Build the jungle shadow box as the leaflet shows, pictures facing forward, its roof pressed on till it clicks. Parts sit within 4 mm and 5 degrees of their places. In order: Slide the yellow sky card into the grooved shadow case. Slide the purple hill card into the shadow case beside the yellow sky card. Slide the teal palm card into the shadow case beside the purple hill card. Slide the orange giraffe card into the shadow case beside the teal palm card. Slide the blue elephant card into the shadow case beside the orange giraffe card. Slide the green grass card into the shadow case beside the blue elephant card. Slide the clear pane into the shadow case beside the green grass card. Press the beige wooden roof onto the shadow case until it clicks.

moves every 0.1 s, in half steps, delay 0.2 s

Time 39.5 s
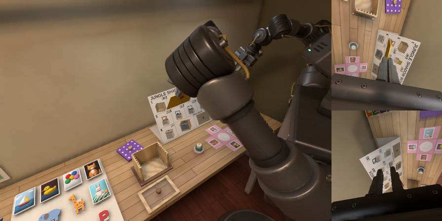C533 R596596485453587517549542424018e688549471 L505591409477590537451456576001e513529322

R546550590490500492500e511526510 L412514459493498496500
R547560585490500492500e502516508 L412520459490498494500
R544566582489502490500 L417530460488500493500
R543574576488502491500 L421542461486500491500
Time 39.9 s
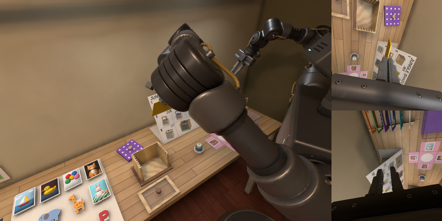C533 R605606502457590511551534421018e691554472 L487594401480593532450462578001e507532317

R539580569485502489500 L426552464483500490500
R538588565485500489500 L433564469478500487500
R537590559485500487500 L443572475476500485500
R536592555483500488500 L451582477474498486500
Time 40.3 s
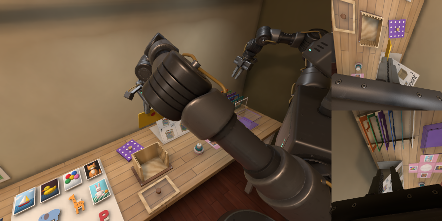C533 R613622517464593501553522418018e687558477 L472604394488597520448476582001e503538321

R535592551483502488500 L460584481476498487500
R532590550485502489500 L469584483479500489500e501550566
R529578543488500491500 L479572489486500491500
R524560533490500492500 L488558493490500494500
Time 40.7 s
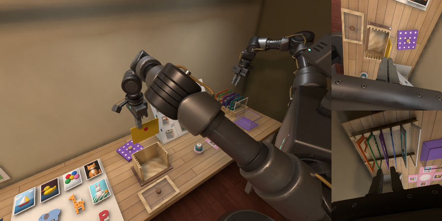C533 R620641527472595489554507416018e676561483 L463621390497600504446495584001e502548334

R515536519493500496500 L497536495
R506516509 L499518496
R502502501
R502498500502500500500
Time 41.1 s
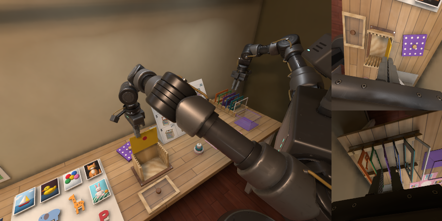C533 R623650532475595483554500416018e668564486 L461630389500600500446500584001e501554338

hold
hold
R498500499 L498504509500500502500
L497508515499500502500
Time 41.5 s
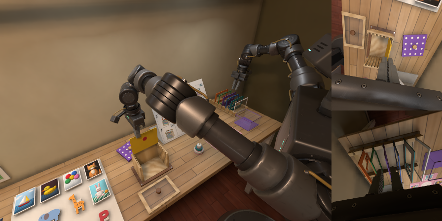C533 R624650533475596484554500416018e668564486 L462629389500600500446500584001e501554338

L497508513
hold
hold
hold
